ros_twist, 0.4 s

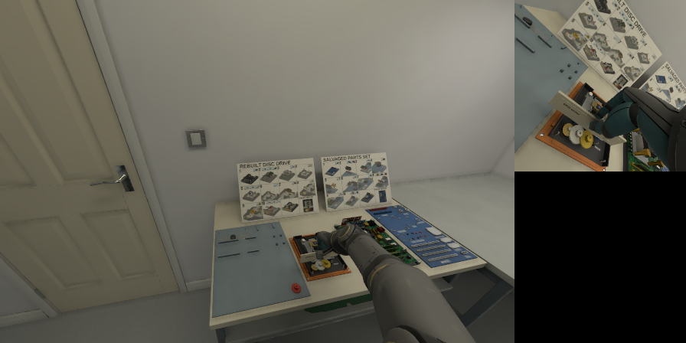R 390 -155 100, 3 0 -100, 99 -15 3, 0, tips 12 32 104, 14 44 106, 5 33 58. Base. Camera 29 142 629, 87 -16 -46, -18 -98 0

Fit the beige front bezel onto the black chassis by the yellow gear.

twist: {linear: {x: -0.047, y: -0.060, z: -0.064}, angular: {x: 0.00, y: 0.00, z: 0.00}}
gripper: {position: 0.000}
thumb: {thumb_x: 0.000, thumb_y: 0.000, thumb_z: 0.000}
index: {index_x: 0.000, index_y: 0.000, index_z: 0.000}
middle: {middle_x: 0.000, middle_y: 0.000, middle_z: 0.000}
cmd_vel: {linear: {x: 0.000, y: 0.000}, angular: {z: 0.000}}
